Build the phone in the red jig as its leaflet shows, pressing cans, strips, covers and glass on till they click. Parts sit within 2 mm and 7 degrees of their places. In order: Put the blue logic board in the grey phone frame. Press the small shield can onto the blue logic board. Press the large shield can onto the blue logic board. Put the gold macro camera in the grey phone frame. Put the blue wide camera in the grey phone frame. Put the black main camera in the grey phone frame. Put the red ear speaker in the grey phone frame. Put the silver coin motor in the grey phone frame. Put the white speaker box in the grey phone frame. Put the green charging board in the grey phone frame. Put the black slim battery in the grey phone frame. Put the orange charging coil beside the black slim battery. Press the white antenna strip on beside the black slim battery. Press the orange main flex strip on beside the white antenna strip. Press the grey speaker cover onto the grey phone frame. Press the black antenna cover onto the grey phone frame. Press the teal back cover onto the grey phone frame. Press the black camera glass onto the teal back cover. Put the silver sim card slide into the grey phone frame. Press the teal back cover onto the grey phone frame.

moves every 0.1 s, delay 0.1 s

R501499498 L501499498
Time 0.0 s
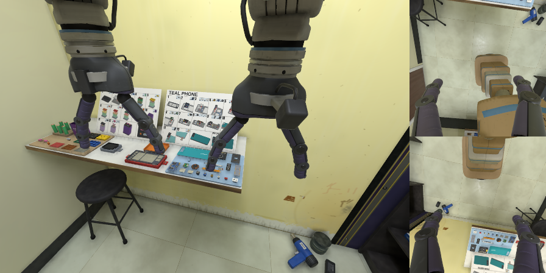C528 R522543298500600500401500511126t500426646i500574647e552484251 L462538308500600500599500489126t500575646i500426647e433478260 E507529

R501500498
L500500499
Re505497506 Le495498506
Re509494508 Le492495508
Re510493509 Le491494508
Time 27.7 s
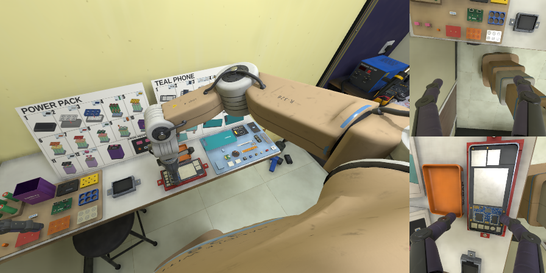C549 R469641324492598519538521410080t500451646i500548646e521548322 L396593254500600500586500551126t500575646i500426647e378501207 E470550

hold
hold
R502495499
R502492499
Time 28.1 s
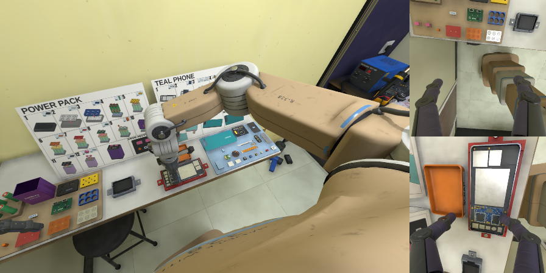C549 R469641324492598519538521410080t500451646i500548646e521548322 L396593254500600500586500551126t500575646i500426647e378501207 E470550

R501494500
hold
R501498499
hold
hold
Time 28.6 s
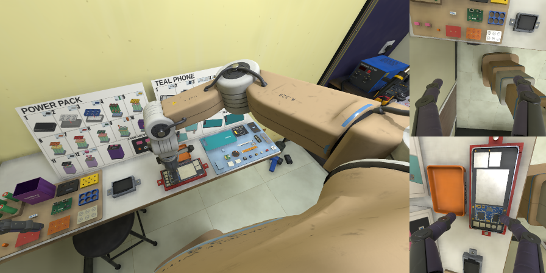C549 R469639324492598519538521410080t500451646i500548646e521547323 L396593254500600500586500551126t500575646i500426647e378501207 E470550

R502493499
R502489499
R502496498
R502505497
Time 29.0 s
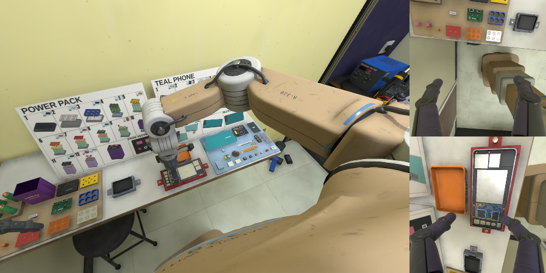C549 R469637324492598520538521410080t500451646i500548646e521546323 L396593254500600500586500551126t500575646i500426647e378501207 E470550

R502506498
hold
hold
R502498499
hold
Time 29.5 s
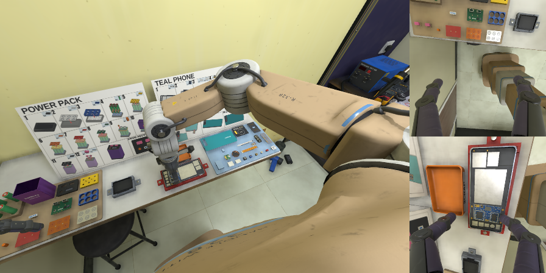C549 R469639323492598519538521410080t500451646i500548646e521547323 L396593254500600500586500551126t500575646i500426647e378501207 E470550

hold
R501502500
R502504500499501500500
R502504499
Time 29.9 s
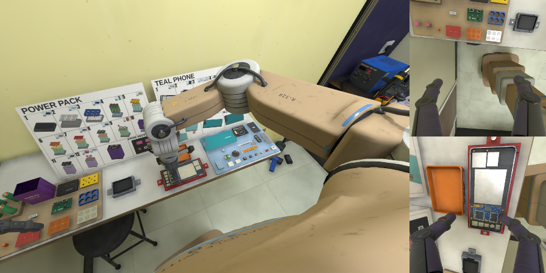C549 R469639323492598519538521410080t500451646i500548646e521547323 L396593254500600500586500551126t500575646i500426647e378501207 E470550

R501502499500500500500
R501500500
R501499501
R501499501
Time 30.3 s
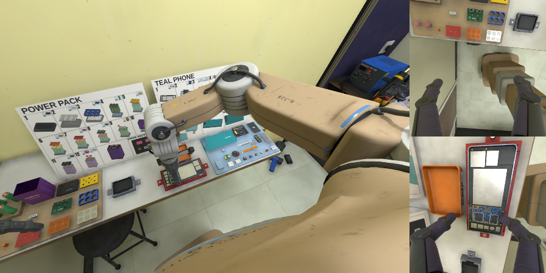C549 R469641323492598519537520409080t500451646i500548646e521548322 L396593254500600500586500551126t500575646i500426647e378501207 E470550

R501499501
hold
R501498500
R501495499
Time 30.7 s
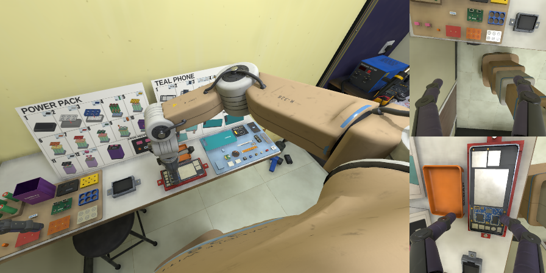C549 R469641324492598519537520409080t500451646i500548646e521548322 L396593254500600500586500551126t500575646i500426647e378501207 E470550

R501492499
R501493500
hold
hold
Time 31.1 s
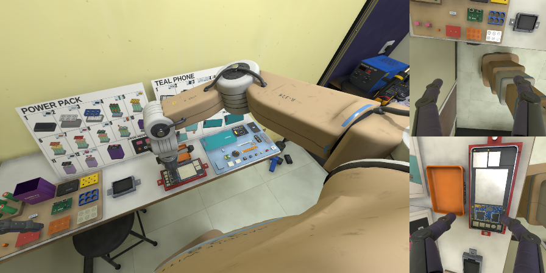C549 R469639324492598519537520409080t500451646i500548646e521547323 L396593254500600500586500551126t500575646i500426647e378501207 E470550

R502499499
R502498499
R502493499
R502489499
R502497498
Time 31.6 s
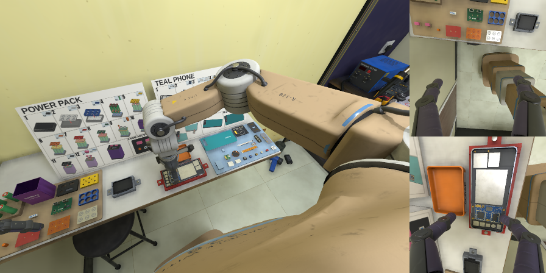C549 R469638324492598519537520409080t500451646i500548646e521547323 L396593254500600500586500551126t500575646i500426647e378501207 E470550

R502506498
R502505498501500500500
hold
hold
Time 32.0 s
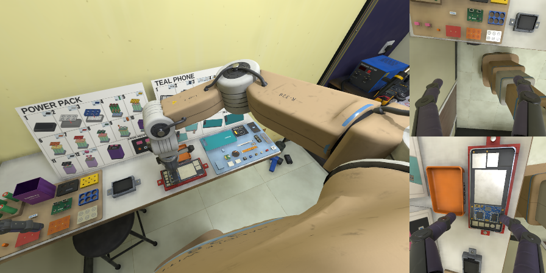C549 R469639323492598519537521410080t500451646i500548646e521547323 L396593254500600500586500551126t500575646i500426647e378501207 E470550

hold
R501502500
R501505500499499501500
R502504499
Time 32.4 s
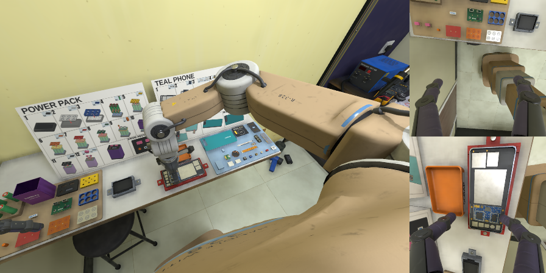C549 R469640323492598519538521410080t500451646i500548646e521547323 L396593254500600500586500551126t500575646i500426647e378501207 E470550

R502502499
R501501500
hold
R501499501
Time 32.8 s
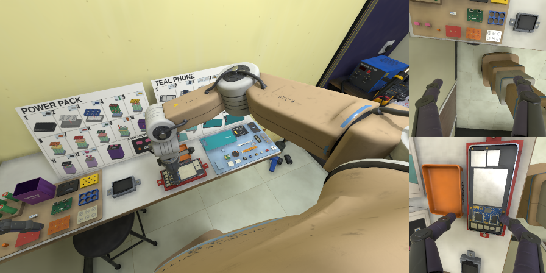C549 R469641323492598519538521410080t500451646i500548646e521549323 L396593254500600500586500551126t500575646i500426647e378501207 E470550

R501499502
hold
R501498500
R501494499
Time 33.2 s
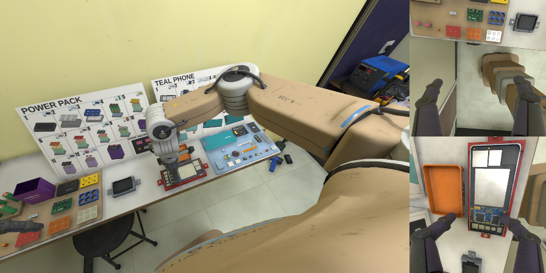C549 R469641324492598519538520410080t500451646i500548646e521549323 L396593254500600500586500551126t500575646i500426647e378501207 E470550

R501491499
R502494500
hold
hold
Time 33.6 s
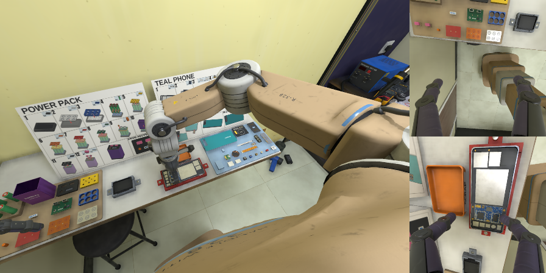C549 R469639324492598519538521410080t500451646i500548646e521547323 L396593254500600500586500551126t500575646i500426647e378501207 E470550

hold
R501493499
R501488499
R502496498
R502506497501501500500
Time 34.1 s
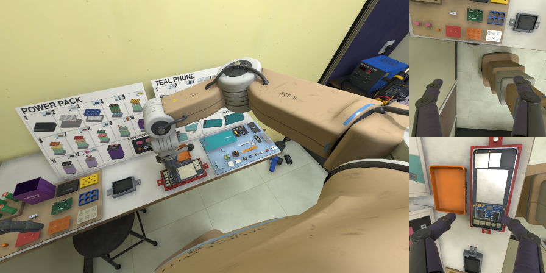C549 R469637324491598519538521410080t500451646i500548646e522546323 L396593254500600500586500551126t500575646i500426647e378501207 E470550

R502505498
R502501499
hold
hold
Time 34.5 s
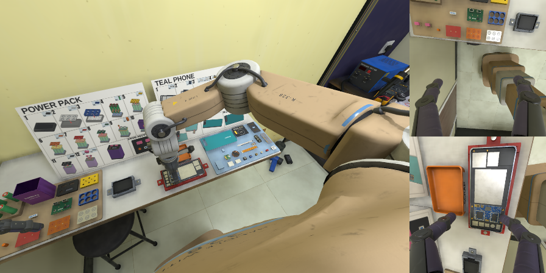C549 R469639323492598520537521410080t500451646i500548646e521547323 L396593254500600500586500551126t500575646i500426647e378501207 E470550

R502501499
R502504499499499499500
R501504500
R501503500500500500500
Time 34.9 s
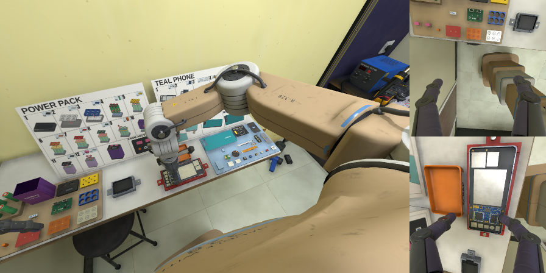C549 R470640323493598519538520410080t500451646i500548646e521548323 L396593254500600500586500551126t500575646i500426647e378501207 E470550

hold
R501499500
R500498501
hold
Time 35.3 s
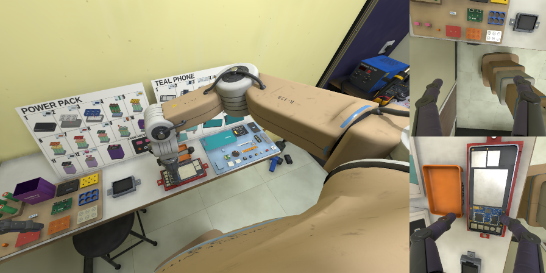C549 R469641324493598519538520410080t500451646i500548646e521549322 L396593254500600500586500551126t500575646i500426647e378501207 E470550

R501499500
R501498500
R502495500
R502492500
R501494499
